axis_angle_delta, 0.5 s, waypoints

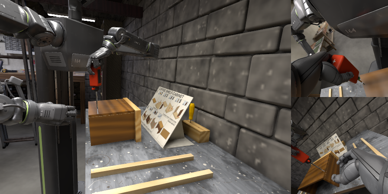R 283 -280 248, -47 85 -22, 88 45 -13, 30, tips 12 18 104, 18 61 105, 3 61 106, -10 62 102, -23 63 92. L 240 -64 366, -3 4 -100, 48 88 2, 31, tips 34 -19 103, 15 -66 105, 3 -58 103, -9 -36 47, -18 -35 42. Base. Camera 740 -671 406, -37 91 -19, 92 39 5

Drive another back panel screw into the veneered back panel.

right position: 0.0 0.0 0.0; rotation: -0.45 -0.83 0.32 0.3; gripper: 3.1; thumb: 0.0 0.1 0.0; index: 0.0 0.1 0.0; middle: 0.0 0.1 0.0; ring: 0.0 0.0 0.0; little: 0.0 0.0 0.0
left position: 0.1 0.1 -0.6; rotation: 0.46 -0.86 0.21 0.4; gripper: 1.6; thumb: -0.5 -2.9 -1.0; index: 0.1 1.6 -0.3; middle: 0.2 1.1 -0.4; ring: 0.1 0.1 0.0; little: 0.1 0.1 0.1
base: 0.1 0.0 -0.1
